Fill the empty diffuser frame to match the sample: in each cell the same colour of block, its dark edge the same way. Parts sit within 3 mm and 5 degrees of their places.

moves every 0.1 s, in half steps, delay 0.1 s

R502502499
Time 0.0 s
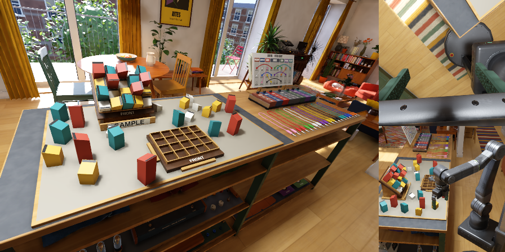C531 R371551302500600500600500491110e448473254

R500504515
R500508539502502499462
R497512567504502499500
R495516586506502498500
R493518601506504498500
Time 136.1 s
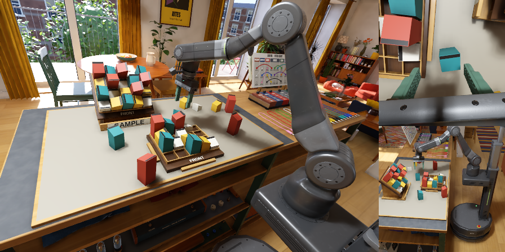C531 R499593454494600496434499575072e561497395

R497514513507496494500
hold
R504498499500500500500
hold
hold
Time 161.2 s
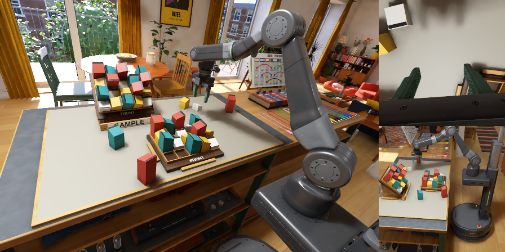C531 R523594481500600499568500427072e568499406

R508526601500490500500
R506530596501490502500
R506534587502492501500
R505536567502494499500
R503540543502496499500
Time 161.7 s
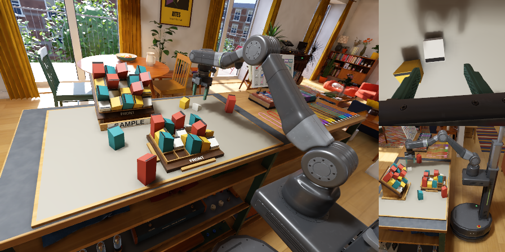C531 R525603507500600500574500433072e564518425

R501530520
R502514506
hold
hold
hold
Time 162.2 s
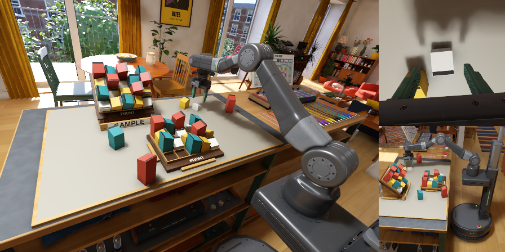C531 R525608511500600500575500434072e563525430

hold
R501512498498498501500
R501528498
R501546498
R501552498
R501542498
R501526498
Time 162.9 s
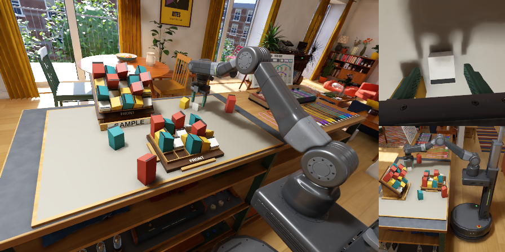C531 R525617511500600499576499435072e562528432

R501510498
hold
hold
R502498499501500502461
hold
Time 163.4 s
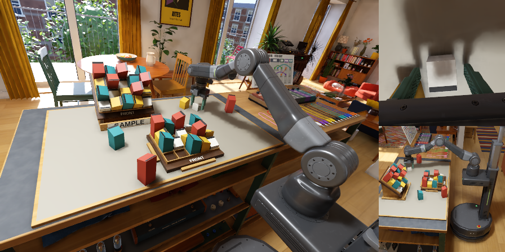C531 R525621511500600499576500435072e561530432

hold
hold
hold
hold
hold
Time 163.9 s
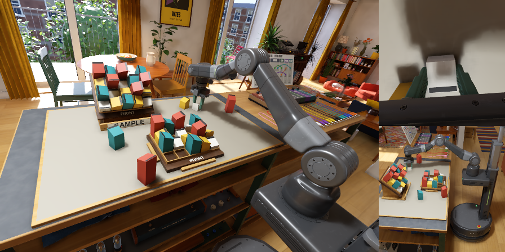C531 R525621511499600500576500435043e562529432

R501498498
R501492498
R501478498
R499460488500496500500
R493444467500490500500
R487436441500484500500
R481438420499478498500
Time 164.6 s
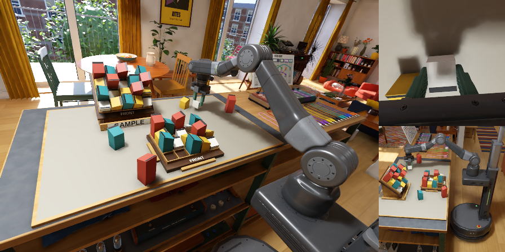C531 R525614508499600500578500437043e562524429

R478446409499476498500
R479452404500474500500
R479452402500474500500
R479452402498472501500
R479452402498472501500
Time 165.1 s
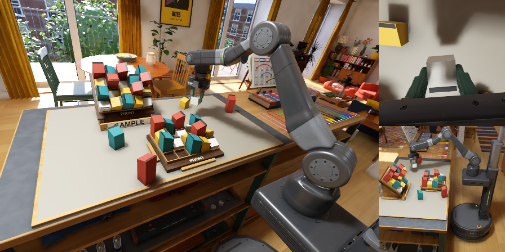C531 R519599485500600500590500456043e564505411

R479452404500474500500
R477452403500474500500
R479452402498474501500
R479452402498474501500
R479454402500472500500
